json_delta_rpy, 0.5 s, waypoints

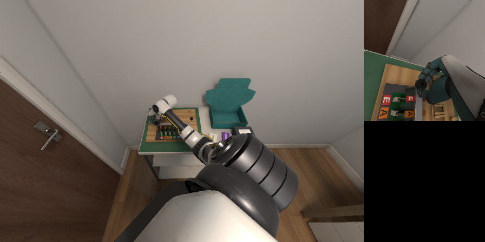R 526 -330 125, 0 0 -100, 92 38 0, 17, tips 13 31 124, 24 63 125, 7 63 125, -9 40 62, -21 40 56. Base. Head -47 49. Camera 44 -63 753, 44 -48 -76, -74 -68 0

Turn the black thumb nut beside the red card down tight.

{"arm": {"position": {"x": 0.6, "y": 1.3, "z": 0.3}, "rotation": {"roll": -0.3, "pitch": -0.1, "yaw": -61.8}, "grip": 0.02, "thumb": {"thumb_x": 5.9, "thumb_y": 24.8, "thumb_z": -10.0}, "index": {"index_x": -2.1, "index_y": -13.6, "index_z": -4.7}, "middle": {"middle_x": -1.2, "middle_y": -14.0, "middle_z": -5.9}, "ring": {"ring_x": -0.5, "ring_y": 0.5, "ring_z": -4.2}, "little": {"little_x": -0.1, "little_y": 0.8, "little_z": -2.9}}, "base": {"forward": -0.1, "left": 0.1, "turn_left": 0.0}}
